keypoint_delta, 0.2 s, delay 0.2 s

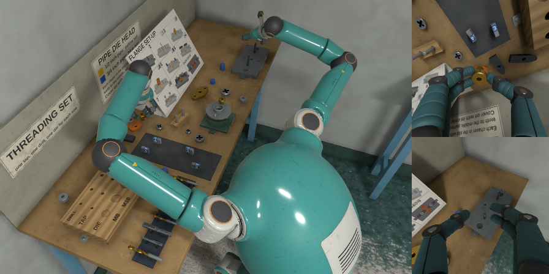R 208 772 1295, -19 64 74, 97 -1 25, 37, tips 0 -27 145, 12 26 146, -12 26 146. L -237 843 879, -15 97 19, -82 -1 -58, 18, tips 0 18 144, 12 -18 146, -12 -18 146. Base. Camera 980, 0 74 67, 100 0 0

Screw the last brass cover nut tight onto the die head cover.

R500499500496501499505501501t500500500i500500500m500500500 L598500523529501525512500494t500488495i500511497m500511496 B500500500
